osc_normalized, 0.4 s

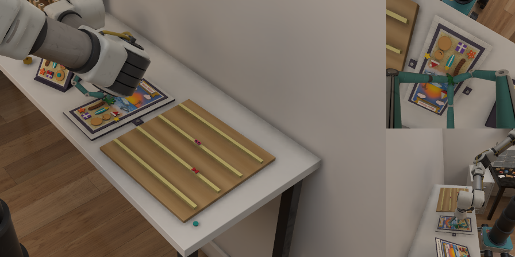R 435 182 14, 7 -4 -100, -1 100 -4, 14, tips 0 -14 167, 12 7 167, -12 7 168. Base. Camera -70 -912 925, 45 62 -65, 81 -59 0

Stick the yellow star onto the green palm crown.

[-0.076, -0.348, -0.005, 0.145, 0.100, -0.132, 0.84, 0.000, 0.000, 0.000, 0.000, 0.000, 0.000, 0.000, 0.000, 0.000, 0.000, 0.000, 0.000]
